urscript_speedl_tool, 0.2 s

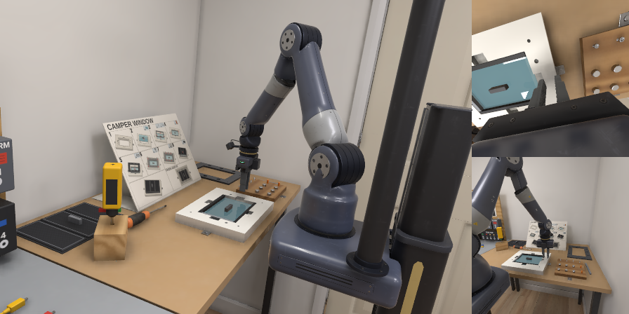R 77 417 1184, 0 100 0, 35 0 94, 20. Base. Camera 481, 3 25 97, 99 -11 0

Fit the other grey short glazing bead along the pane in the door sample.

speedl(in_tool([-0.009, 0.233, 0.002, 0.00, -0.01, -0.03]), a=5)
rq_move(208)
set_base([0.000, 0.000, 0.00])
